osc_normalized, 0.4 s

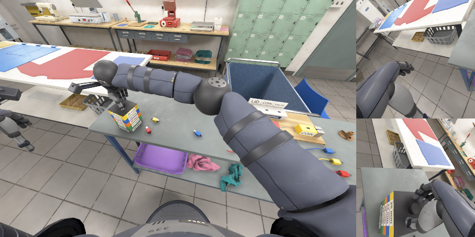R 547 269 1015, 1 -3 -100, 86 51 -1, 47, tips 15 16 124, 21 77 125, 4 78 126, -12 78 122, -28 80 109. L 345 490 1059, 0 0 -100, -72 -69 0, 96, tips 15 18 120, 21 -111 121, 4 -111 122, -13 -112 119, -28 -109 99. Camera 128 0 1387, 66 0 -75, 0 -100 0

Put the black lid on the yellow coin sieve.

[0.027, -0.095, 0.284, 0.000, 0.000, 0.000, 0.02, 0.000, 0.000, 0.000, 0.000, 0.000, 0.000, 0.000, 0.000, 0.000, 0.000, 0.000, 0.000, 0.000, 0.000, 0.000, 0.000, 0.000, 0.000, 0.000, 0.000, 0.000, -1.00, 0.000, 0.000, 0.000, 0.000, 0.000, 0.000, 0.000, 0.000, 0.000, 0.000, 0.000, 0.000, 0.000, 0.000, 0.000]
